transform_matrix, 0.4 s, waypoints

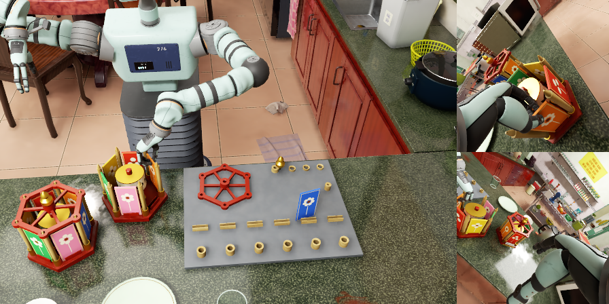R 386 -340 354, 0 0 -100, 100 0 0, 81, tips 13 -10 103, 18 89 104, 3 90 105. L 532 -4 137, -5 9 -99, -43 90 11, 2, tips 13 -31 103, 18 -46 102, 3 -45 102. Base. Camera 1476 159 1036, -73 6 -68, 8 100 0
right matrix: -0.001 1.000 -0.001 0.386 1.000 0.001 -0.002 -0.340 -0.002 -0.001 -1.000 0.354; gripper: 0.081; thumb: 0.013 -0.010 0.103; index: 0.018 0.089 0.104; middle: 0.003 0.090 0.105
left matrix: -0.902 -0.429 -0.054 0.532 -0.433 0.897 0.091 -0.004 0.010 0.106 -0.994 0.137; gripper: 0.002; thumb: 0.013 -0.031 0.103; index: 0.018 -0.046 0.102; middle: 0.003 -0.045 0.102
base: 0.000 0.000 0.000

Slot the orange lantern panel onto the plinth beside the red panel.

right matrix: -0.001 1.000 0.000 0.387 1.000 0.001 -0.002 -0.340 -0.002 0.000 -1.000 0.354
left matrix: -0.902 -0.429 -0.054 0.532 -0.433 0.897 0.092 -0.004 0.009 0.106 -0.994 0.137; gripper: 0.005; thumb: 0.013 -0.029 0.103; index: 0.018 -0.047 0.102; middle: 0.003 -0.046 0.102
